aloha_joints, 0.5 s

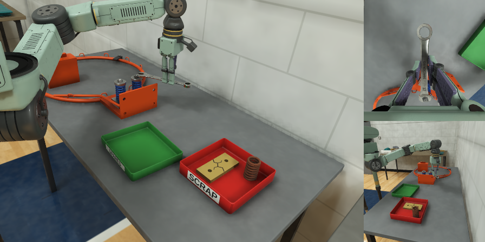R joints -60 103 80 91 76 100 33, 744 121 137, -1 0 -100, -91 -41 1, 17. Torso joints 609. Base. Camera 150 -565 536, 59 60 -54, 74 -67 7
[-1.045, 1.801, 1.397, 1.582, 1.332, 1.746, 0.569, 0.14, 0.609, 0.000, 0.000, 0.000]

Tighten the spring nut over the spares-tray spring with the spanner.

[-1.145, 1.823, 1.412, 1.604, 1.306, 1.719, 0.189, 0.00, 0.609, 0.000, 0.000, 0.000]
